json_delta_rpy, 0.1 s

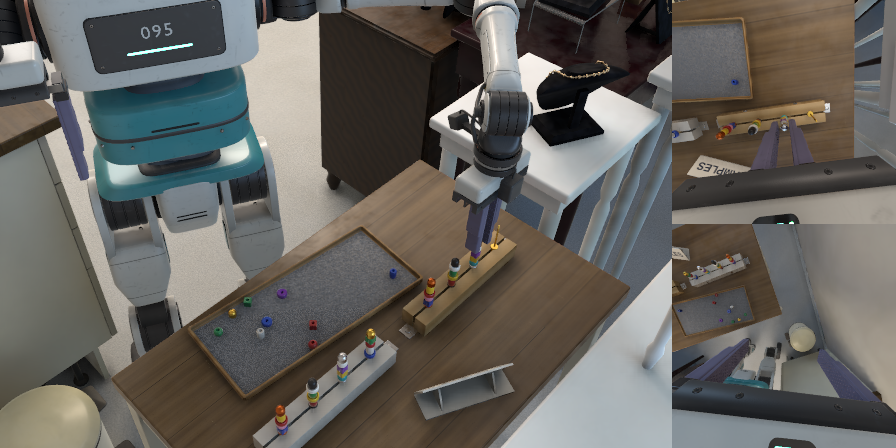R 426 -200 384, 0 0 -100, 0 -100 0, 128. L 452 436 96, 0 0 -100, -46 89 0, 19. Camera 1153 -35 966, -66 21 -72, 30 95 0

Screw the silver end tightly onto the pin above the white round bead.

{"left": {"rotation": {"roll": 0.0, "pitch": 0.0, "yaw": 11.7}}}
